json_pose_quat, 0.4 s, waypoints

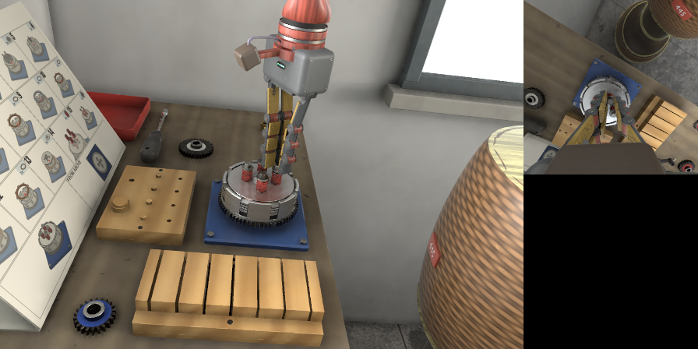R 476 9 937, 0 0 -100, -71 71 0, 14. Base. Camera 432 551 1256, 11 -83 -55, -97 -20 12
{"arm": {"position": [0.476, 0.009, 0.937], "rotation": [0.001, -0.383, 0.924, 0.000], "gripper": 0.014}, "base": [0.000, 0.000, 0.000]}

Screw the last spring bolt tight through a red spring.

{"arm": {"position": [0.476, 0.008, 0.945], "rotation": [0.000, -0.770, 0.639, 0.000]}}
